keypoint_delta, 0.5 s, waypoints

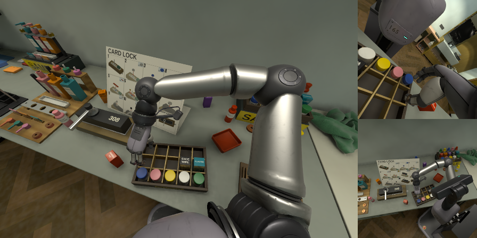R -105 376 156, 0 100 -1, -40 -1 -91, 39, tips 12 13 104, 20 65 105, 5 65 105, -8 34 55. Base. Head -13 52. Camera 493, 0 78 62, 100 0 0

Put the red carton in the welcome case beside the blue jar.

R362510508516500489488502519t500500500i500500500m500500500r500500500 B500500500
